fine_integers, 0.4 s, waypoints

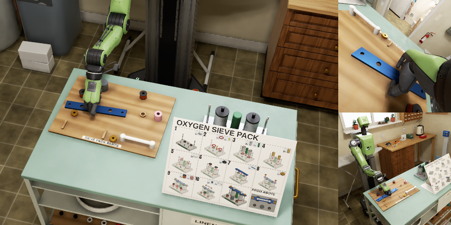R 677 -116 13, 0 0 -100, 99 11 0, 28, tips 16 17 107, 16 76 107, 7 44 74, -10 41 66. Base. Camera 1790 432 1500, -62 -13 -78, -26 96 4
67664,-11560,1270,20994,23327,17,2813,1598,1692,10656,1609,7646,10749,656,4364,7440,-981,4053,6645,0,0,0

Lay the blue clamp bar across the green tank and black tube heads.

67678,-11574,309,20995,23328,17,2868,1585,1702,10621,1604,7652,10745,607,4364,7453,-980,4053,6655,-1,0,0
